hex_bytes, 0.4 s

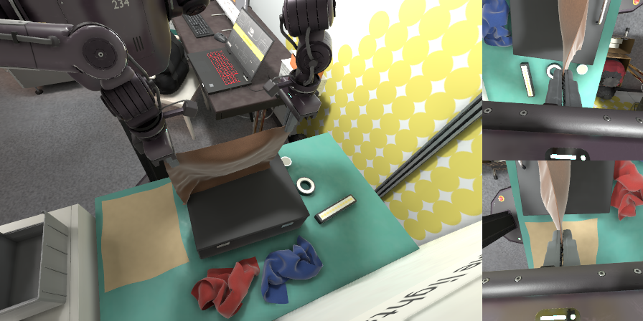R -137 473 327, 17 98 6, 37 0 -93, 2. L 152 456 441, -3 100 -2, -36 1 93, 2. Base. Camera 848, 5 82 58, 100 -6 0

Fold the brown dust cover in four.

7D494D9198127E9805FE67F86BC91E7ED805802FFF800800800
